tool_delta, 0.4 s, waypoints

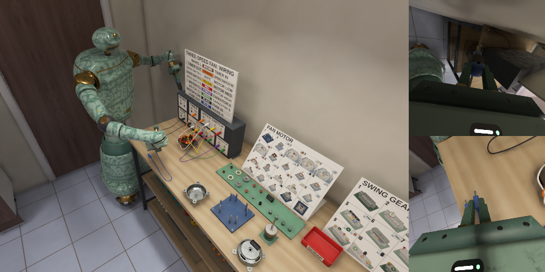R -262 870 1023, -28 77 57, 90 0 44, 11. L -178 732 1661, 32 84 -43, 52 -54 -66, 24. Base. Camera 932, 2 60 80, 100 -4 0

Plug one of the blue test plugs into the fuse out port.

R561531500478502527489 L500500500500500500490 B500500500
